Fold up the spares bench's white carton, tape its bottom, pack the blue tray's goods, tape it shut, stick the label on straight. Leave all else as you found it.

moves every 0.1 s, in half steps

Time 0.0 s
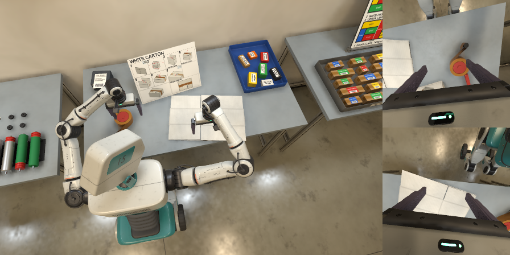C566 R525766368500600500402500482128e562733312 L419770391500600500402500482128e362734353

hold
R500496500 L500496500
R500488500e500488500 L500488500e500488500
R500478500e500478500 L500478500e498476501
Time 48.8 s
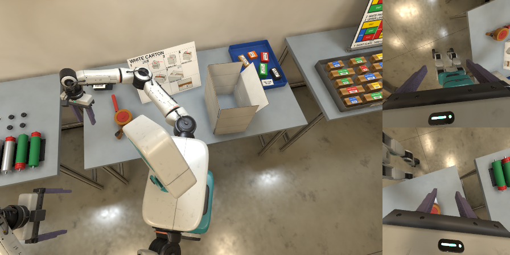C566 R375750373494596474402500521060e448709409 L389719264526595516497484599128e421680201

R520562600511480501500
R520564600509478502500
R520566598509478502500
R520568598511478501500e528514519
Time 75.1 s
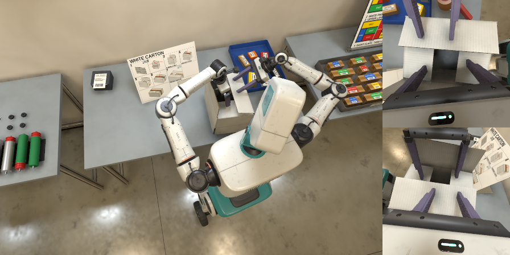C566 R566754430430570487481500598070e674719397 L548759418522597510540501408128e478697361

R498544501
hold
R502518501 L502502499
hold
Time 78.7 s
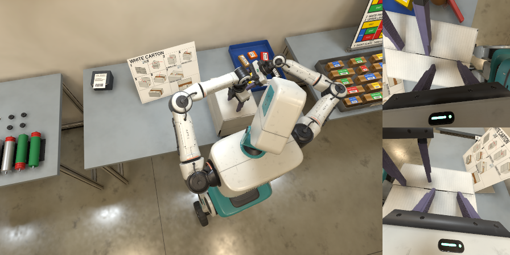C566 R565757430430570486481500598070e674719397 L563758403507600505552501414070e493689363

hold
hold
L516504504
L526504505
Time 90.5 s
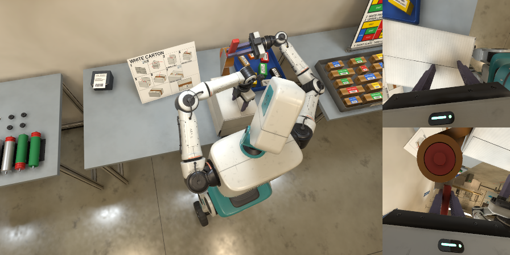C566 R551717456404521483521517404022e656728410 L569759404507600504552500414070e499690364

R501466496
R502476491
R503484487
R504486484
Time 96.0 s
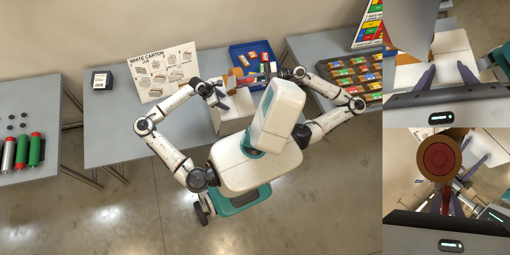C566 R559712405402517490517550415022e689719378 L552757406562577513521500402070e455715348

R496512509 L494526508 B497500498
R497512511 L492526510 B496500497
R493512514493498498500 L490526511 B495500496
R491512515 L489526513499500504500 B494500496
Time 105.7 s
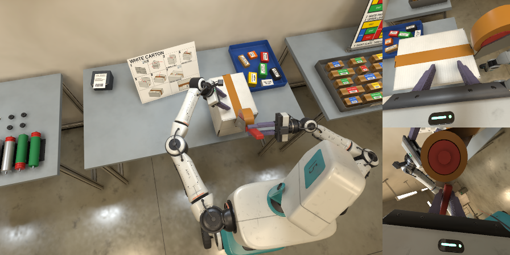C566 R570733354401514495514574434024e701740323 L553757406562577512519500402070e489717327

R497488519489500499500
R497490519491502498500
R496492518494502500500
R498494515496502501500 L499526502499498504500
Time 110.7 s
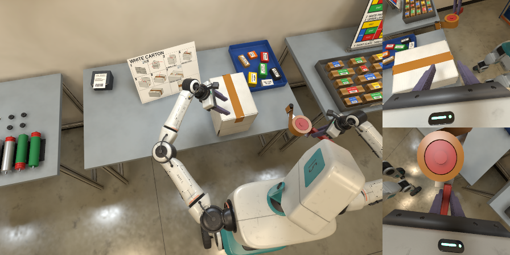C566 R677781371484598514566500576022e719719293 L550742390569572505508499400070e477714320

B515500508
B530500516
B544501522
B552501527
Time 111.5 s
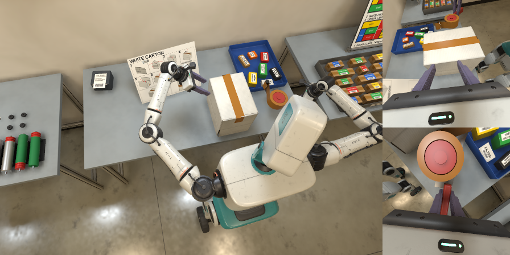C566 R652781418482598512555500584022e705719344 L524742421568572514521499402070e462714340

R503496497 L505496497 B519500511
L505496495
hold
hold
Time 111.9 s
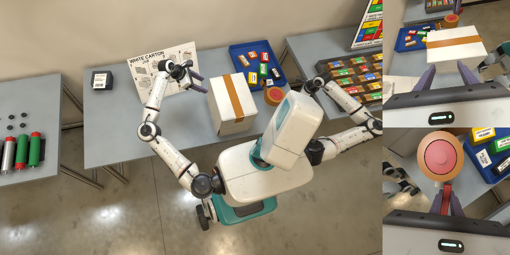C566 R650781421482598512554500584022e703719350 L522741422568572515522499402070e460714342

hold
hold
hold
hold
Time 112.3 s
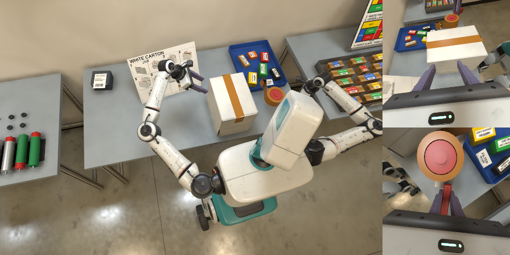C566 R650781421482598512554500584022e703719350 L522742422568572515522499403070e460714342

R472518489500500506500
R445542480499500511500
R438562475499500502500
R447574479501500496500
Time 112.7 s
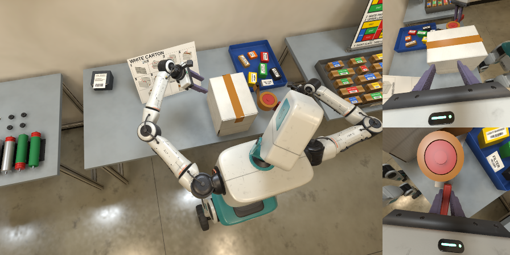C566 R640792417481598511555501584022e702721353 L522742422568572515522499403070e460714342

R470580487501498498500
R491574496
R500560500
R499546498
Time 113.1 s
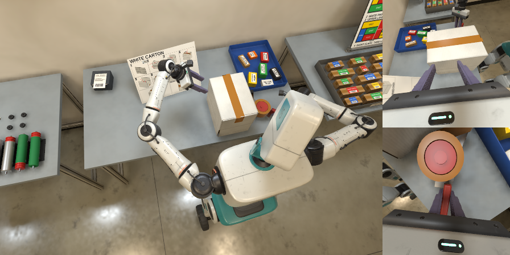C566 R637808416482598511554500584022e700726356 L522742423568572515522499403070e460714342

R500534500
R500526500
R498512501
hold
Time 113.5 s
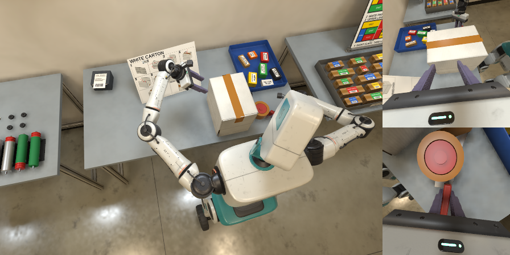C566 R637813416482598511554500584022e700727357 L522742423568572515522499403070e460714342

hold
R500498500
hold
R500500500500500500533
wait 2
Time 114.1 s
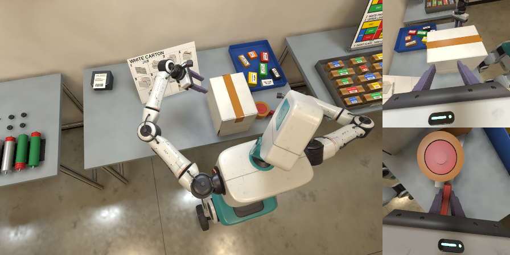C566 R637813417483598511554500584034e699728357 L522742422568572515522499403070e460714342

hold
hold
hold
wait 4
R502500499
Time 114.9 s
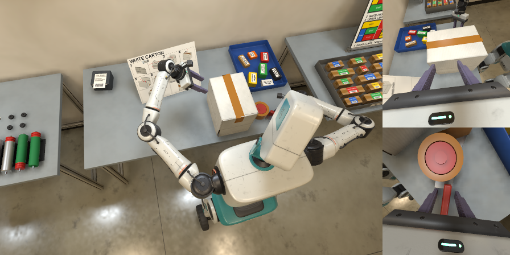C566 R637813416482598511554500584055e700727357 L522742422568572515522499403070e460714342

hold
hold
hold
R500466500500500500515 L500518494
R498430501 L500538485
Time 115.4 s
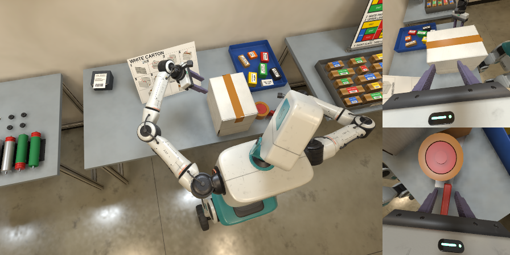C566 R637810416482598511554500584055e700726356 L522743422568572515522499403070e459715342

R494412500499492504500 L498548478
R485410504497482511500 L498552476501502498500
R461412517497466521500 L498560476
R437416529498454532500 L498564476
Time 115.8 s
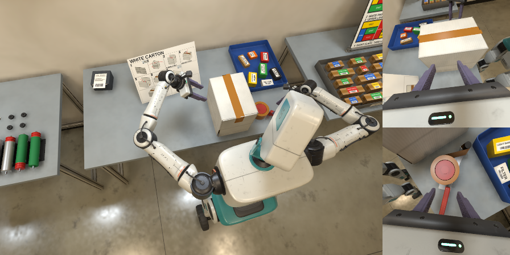C566 R633791418472596507541505591070e700724356 L522755417568571515522500402070e455722336

R419422536500450537500 L502564477
R409430539504452538500 L507562480
R404442536508454539500e454528562 L515556488
R402456528511456541500 L523548494501502498500
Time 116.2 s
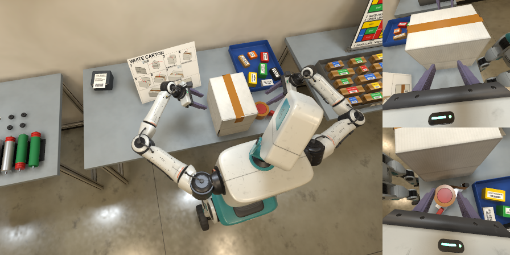C566 R614775426446584494502509600070e692730369 L523769413569571515522500402070e452729332

R411482515512462536500 L529540501
R424508502510470530500 L530534504500500500500
R439528496507484517500 L529528507
R454538491 L526524505
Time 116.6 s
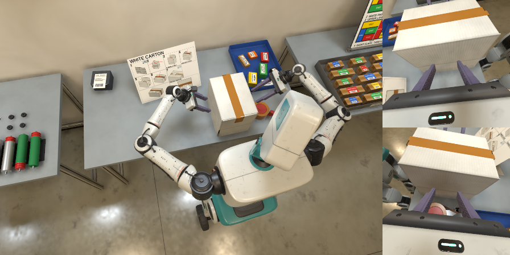C566 R596775428431571485479500598070e684737376 L530777413569571515521500402070e454733334

R476526494 L513514503
R493508498 L504504501
hold
L500500500
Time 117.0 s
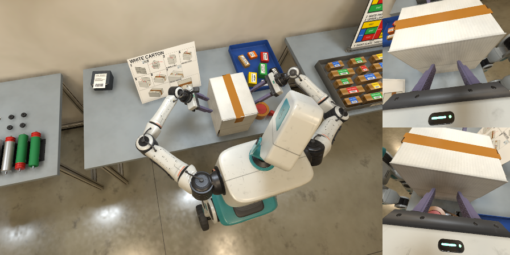C566 R593778427431571485479500598070e683739376 L532778414569571515521500402070e455733335

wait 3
R499500498 L502500499
R493500498 L510500499
R484500496 L517500502
R478500495 L520500505
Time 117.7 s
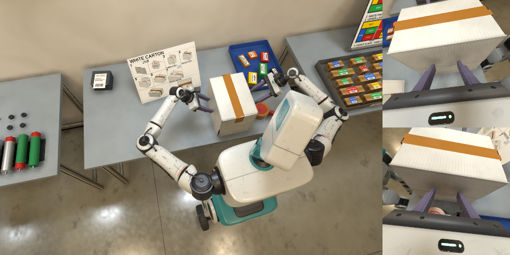C566 R591778426431571485479500598070e683739376 L534778414569571515521500402070e456733336

R478500495 L520500505
hold
L511500501
hold
hold
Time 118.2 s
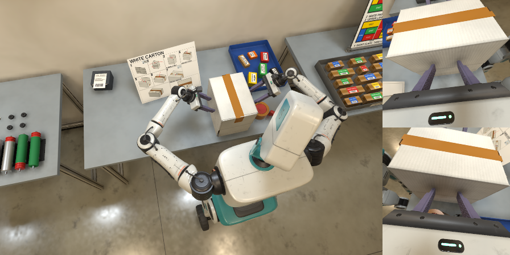C566 R590778426432572486479500598070e682739377 L535778414569571515521500402070e457733337

R489482497 L511482501
R489460497 L511462501e499478504
R491442496499500504500 L511440501
R491432496495500505500 L513430501497500495500
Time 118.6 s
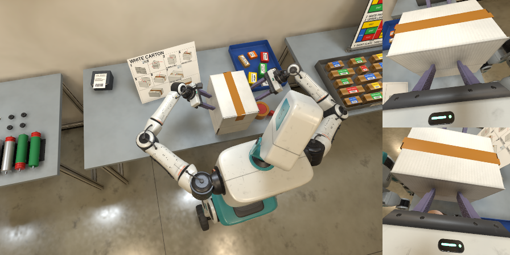C566 R590769426432571485479500598070e682737378 L535770414568571514521500402070e456729337

R489428497481500507500 L513428501486500485500
R487432499466500511500 L511432503475498476500
R487444499460502515500 L512442505469496471500
R487454499460504513500 L511452503469496471500
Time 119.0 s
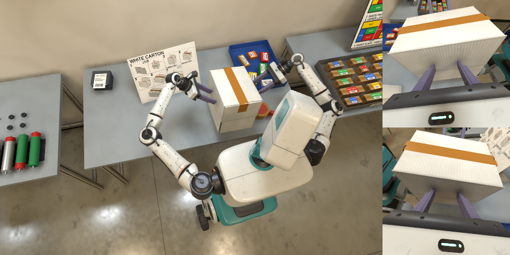C566 R590756426427561470480523595070e676735383 L535757415579561502521477405070e460726341

R489456497460506513500 L513456503470494473500
R487458497460506513500 L513458503470492473500
R487458499460508513500 L511458503470490473500
R487460499461510510500 L511458503468490473500
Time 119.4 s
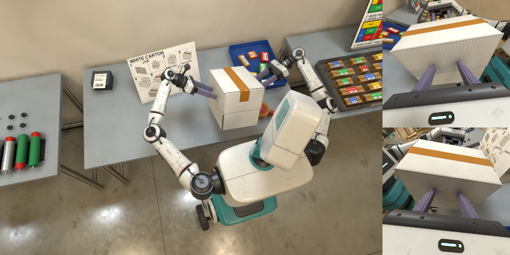C566 R589748427421544458482549585070e671735387 L535748415589544494519452415070e464728345

R489460499461510508500 L511460503469490475500
R489462499461512508500 L513462503469488475500
R487462499461512508500 L511462503467486476500
R487464499461514508500 L511462503467486478500
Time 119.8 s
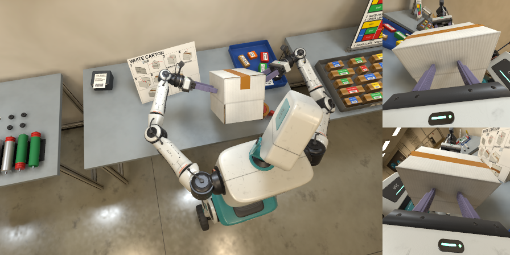C566 R588740427415527454485571569070e669736388 L535740416596526494515429431070e465730346

R487470499462514506500 L511470503468486480500
R489482499462514504500 L513482503468484480500
R487490499462516504500 L511490503466484480500
R487496497461516502500e527510478 L511496501466484482500e481518474
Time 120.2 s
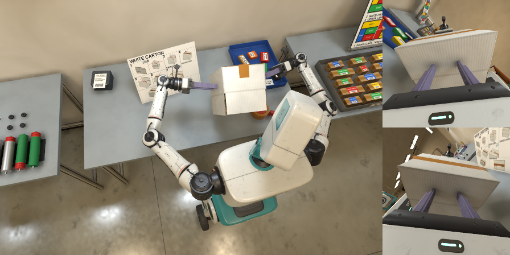C566 R588736428409511460490588547070e672739385 L535736417599511501510412453070e462735342

R489498497463516500500 L511498501467482484500
R489500497463516500500 L513498501465482485500
R487500499462518498500 L511500501465482486500
R487498499464518497500 L511500503466482488500
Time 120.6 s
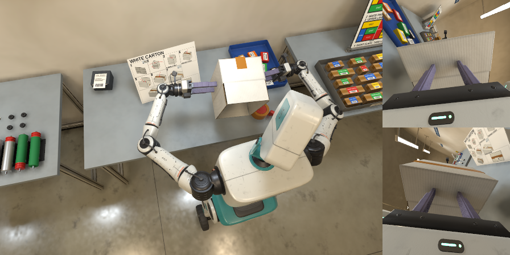C566 R587736428404502471495598521070e679740379 L536736417599502514505403478070e456738335

R489500499464518495500 L511500501464482489500
R491498496463518493500 L511498501464482489500
R491498496465516493500 L509498502464482491500
R491500496464516491500 L509498502465482493500
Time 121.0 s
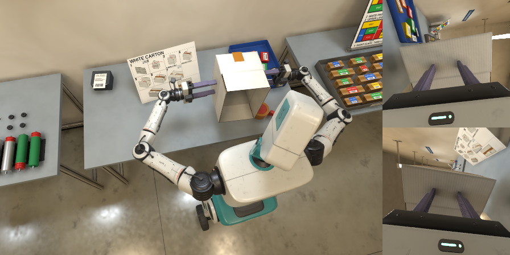C566 R587736429401500484501600494070e686739373 L536736417596500527499400506070e451738328

R491500496466516490500 L507498504464480495500
R491500496466516488500 L507498502464482495500
R491506498465518486500 L508506500464482495500
R494514500465518486500 L508512500462482498500
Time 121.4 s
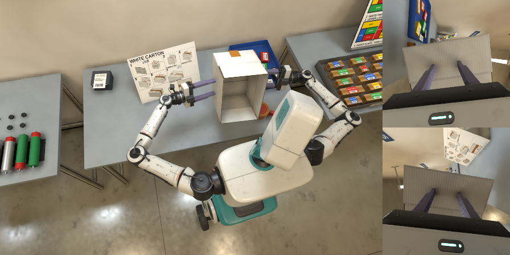C566 R587737429400507498507594467070e692734367 L535738418591507540492406533070e447734321

R493520498465516485500 L508518500463484500500
R491522498467516484500 L508522500463484500500
R491526498466514482500 L506524500463484502500
R491526498466514482500 L506522500461484502500
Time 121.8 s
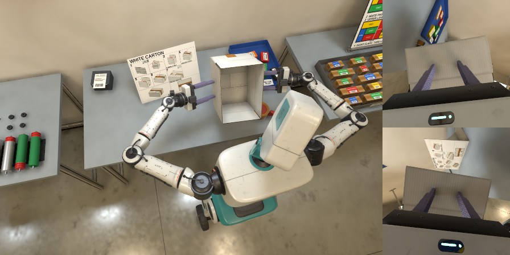C566 R587742430402520507513581443070e695730364 L534743418585520548487419557070e444726318

R491526498468514480500 L509522502462486504500
R493524498468512480500 L509524502462488504500
R491526496467510478500 L509524502462488504500e511436520
R491526498467510478500 L509524502462488506500e516430523
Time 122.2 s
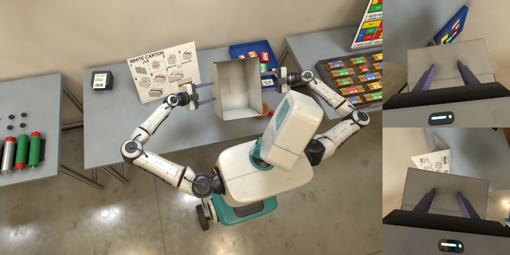C566 R587748431408537510517562424070e695727364 L534749419579537549482438576071e445714320

R491526496467510478500 L509522502460490506500
R491528496467508476500 L507526502460492506500
R489542497467506476500 L507540502461492508500
R489560499469506475500 L507556502461492508500
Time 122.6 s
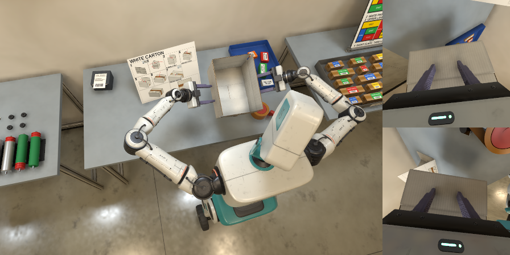C566 R587756431417555505520538410070e692726369 L533757419573555540479462590070e450701326

R489566499469504475500 L509564504461494508500
R489566499467502476500 L507566504461496508500
R489566497467502476500 L507564504461496508500
R491566496469500475500 L509564502463498508500
